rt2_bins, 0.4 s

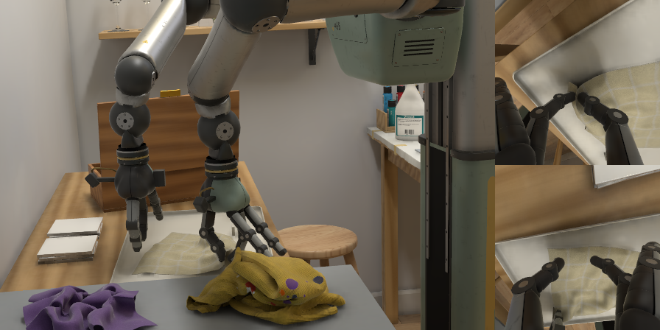R 568 7 57, 0 -1 -100, -27 -96 1, 40, tips 0 -30 145, 23 98 133, 0 28 146, -23 103 129. L 420 118 43, -1 0 -100, 74 -68 -1, 0, tips 0 9 144, 23 -103 129, 0 -9 146, -23 -102 130. Base. Camera 665 1471 511, -21 -95 -22, -97 22 -5

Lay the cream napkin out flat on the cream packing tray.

0 131 141 113 128 127 127 175 128 128 128 128 128 128 128 128 128 128 128 128 128 128 128 128 128 128 255 128 128 128 128 128 128 128 128 128 128 128 128 128 128 128
